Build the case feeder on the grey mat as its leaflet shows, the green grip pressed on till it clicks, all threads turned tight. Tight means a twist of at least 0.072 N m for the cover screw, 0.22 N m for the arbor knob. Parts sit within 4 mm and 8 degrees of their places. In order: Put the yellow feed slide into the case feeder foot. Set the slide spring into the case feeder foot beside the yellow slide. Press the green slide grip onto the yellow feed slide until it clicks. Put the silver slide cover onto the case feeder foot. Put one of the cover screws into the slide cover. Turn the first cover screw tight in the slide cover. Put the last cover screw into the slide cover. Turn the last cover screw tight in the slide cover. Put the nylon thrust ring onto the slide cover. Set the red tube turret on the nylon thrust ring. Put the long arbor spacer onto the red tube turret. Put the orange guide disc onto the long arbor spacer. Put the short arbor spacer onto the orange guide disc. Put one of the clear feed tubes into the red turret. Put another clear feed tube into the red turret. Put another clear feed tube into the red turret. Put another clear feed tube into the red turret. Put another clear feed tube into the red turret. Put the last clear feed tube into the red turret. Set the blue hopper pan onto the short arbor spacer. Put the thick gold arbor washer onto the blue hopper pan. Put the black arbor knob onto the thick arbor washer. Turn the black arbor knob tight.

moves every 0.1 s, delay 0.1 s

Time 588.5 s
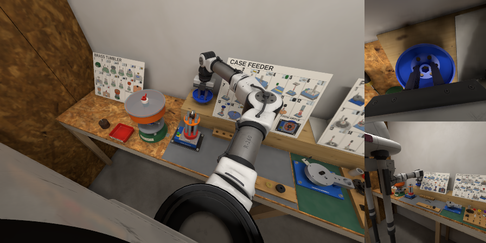C551 R529627407500600500593500462027e558565322

R478467472499514501500e511475486
R477467469499515501500e510477487
R476467469499515501500e508479488
R476468469499515501500e506478488
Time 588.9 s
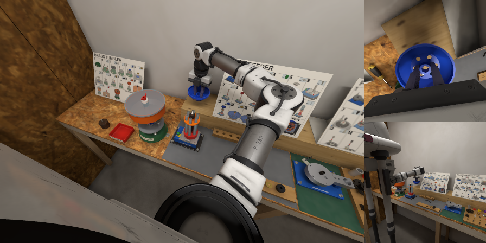C551 R521614396500600500584500446027e563556317

R477470471499514500500e504479489
R481475476499512500500e502482491
R487482483499509501500
R493491491499505501500
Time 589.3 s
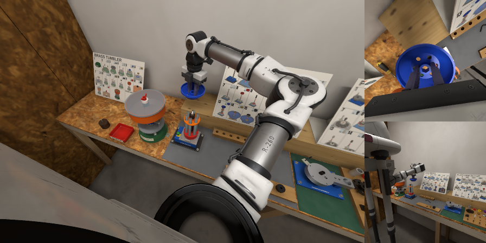C551 R512601385500600500572500430027e565547312

hold
R499499499
hold
R500500500
